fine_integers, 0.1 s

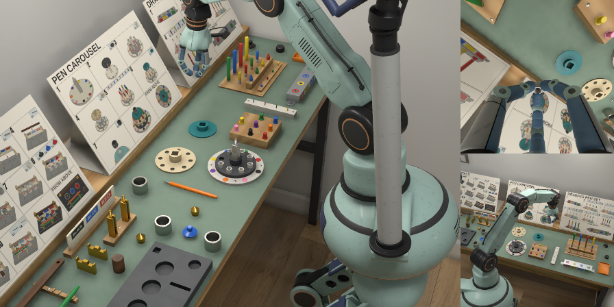R 503 -349 146, 7 0 -100, -1 100 0, 10, tips 0 -12 146, 12 7 146, -11 7 146. Base. Camera -34 1311 1187, 20 -77 -61, -97 -25 0
50299,-34934,14607,-111,30756,52,974,0,-1205,14620,1199,698,14621,-1071,680,14586,0,0,0

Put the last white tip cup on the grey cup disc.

49380,-33421,15186,2382,30793,143,0,0,-471,14237,242,92,14091,-63,54,14007,-6,-7,0
